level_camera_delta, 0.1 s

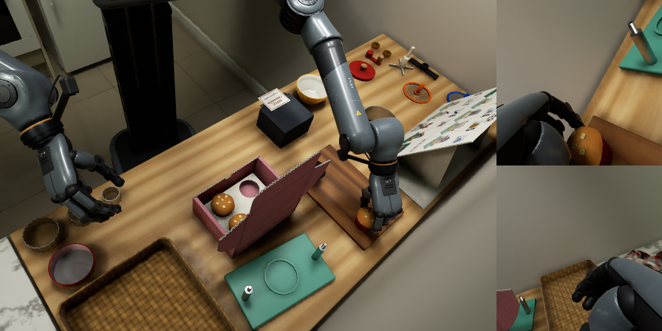R -163 581 311, 71 71 1, 1 0 -100, 40, tips 17 19 124, 26 75 125, 6 75 125, -13 40 67. L 410 768 394, 12 99 -1, -22 3 97, 33, tips 17 -13 124, 27 -81 125, 6 -43 73, -13 -40 65. Base. Camera 819, 11 82 56, 99 -13 0

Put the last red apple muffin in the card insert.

R500500500500500500499t500500500i500500501m500500500r500500501 L500500500500500500484t501496500i500504500m500500497r500500497 B500500500
